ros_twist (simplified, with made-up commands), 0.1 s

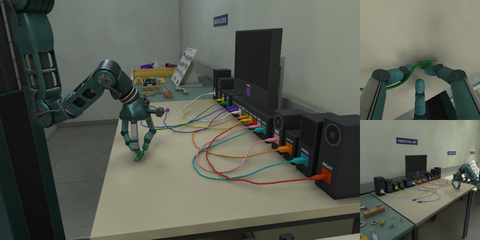R 368 17 882, 2 -5 -100, -70 -72 2, 23, tips 0 -21 153, 17 10 152, -17 10 153. Base. Camera 694 -684 1210, -25 92 -30, 97 25 -3

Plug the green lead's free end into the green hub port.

twist: {linear: {x: -0.003, y: 0.002, z: -0.009}, angular: {x: 0.00, y: 0.00, z: 0.00}}
gripper: {position: 0.021}
thumb: {thumb_x: 0.000, thumb_y: 0.011, thumb_z: -0.014}
index: {index_x: 0.000, index_y: 0.000, index_z: 0.000}
middle: {middle_x: 0.000, middle_y: 0.000, middle_z: 0.000}
cmd_vel: {linear: {x: 0.000, y: 0.000}, angular: {z: 0.00}}
